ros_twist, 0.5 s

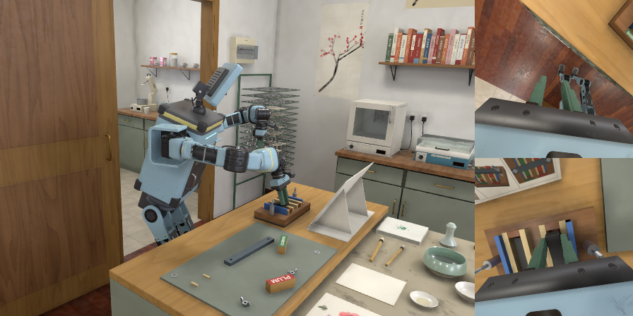R 546 -74 91, 30 -5 -95, -34 -94 -5, 27. L 341 307 241, 0 0 -100, 1 -100 0, 30. Base. Camera 717 -1746 742, -23 94 -26, 97 25 4

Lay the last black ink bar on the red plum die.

right_twist: {linear: {x: -0.003, y: 0.001, z: -0.027}, angular: {x: -0.07, y: 0.03, z: -0.03}}
right_gripper: {position: 0.024}
left_twist: {linear: {x: 0.000, y: 0.000, z: 0.000}, angular: {x: 0.00, y: 0.00, z: 0.00}}
left_gripper: {position: 0.030}
cmd_vel: {linear: {x: 0.000, y: 0.000}, angular: {z: 0.000}}
